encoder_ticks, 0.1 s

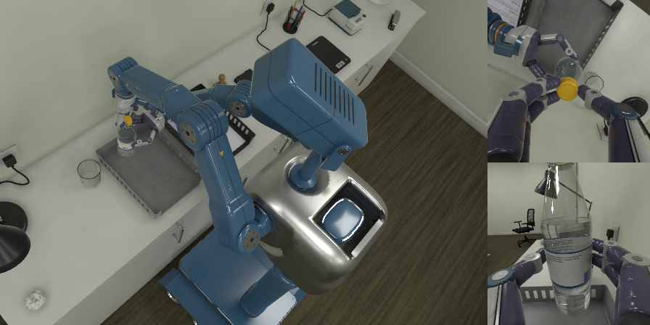R joints 94 -17 52 103 -80 -51, 625 168 209, 0 100 0, 100 0 1, 54, tips 0 -35 145, 12 35 146, -12 36 146. L joints 143 -6 77 7 -64 -64, 620 176 334, 1 -3 -100, -43 90 -3, 21, tips 0 20 145, 12 -19 146, -12 -19 146. Torso joints 784. Camera -5 667 1501, 19 -49 -85, -71 -67 23
3117,1854,2637,3224,1142,1471,54,0,-35,145,12,35,146,-12,36,146,3671,1982,2921,2124,1317,1319,21,0,20,145,12,-19,146,-12,-19,146,784

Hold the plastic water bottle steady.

3118,1854,2640,3224,1140,1471,39,0,-9,137,12,14,141,-12,14,141,3675,1979,2925,2123,1321,1293,6,0,-4,135,12,1,138,-12,1,138,784
